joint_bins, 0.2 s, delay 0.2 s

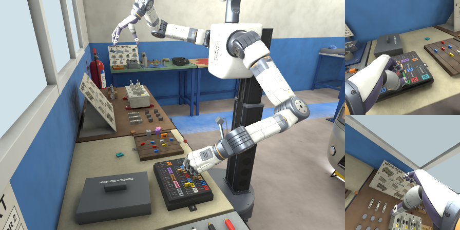R joints 99 24 -69 93 -115 99 -118, 594 -64 1262, 0 0 -100, 100 0 0, 96, tips 15 -12 123, 21 106 124, 4 106 125, -13 107 122, -28 104 102. L joints -27 40 34 93 87 -58 -18, 386 496 855, 12 -48 -87, -99 -14 -6, 2, tips 19 -38 122, 15 -64 125, 6 -45 63, -10 -43 56, -22 -42 51. Torso joints 764. Base. Camera 579 1132 1352, -17 -90 -39, -98 19 0

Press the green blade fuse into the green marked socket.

128 128 128 128 128 128 128 255 128 128 128 128 128 128 128 128 128 128 128 128 128 128 128 124 112 139 130 139 135 98 0 128 128 128 128 128 128 128 128 128 128 128 128 128 128 128 128 128 128 128
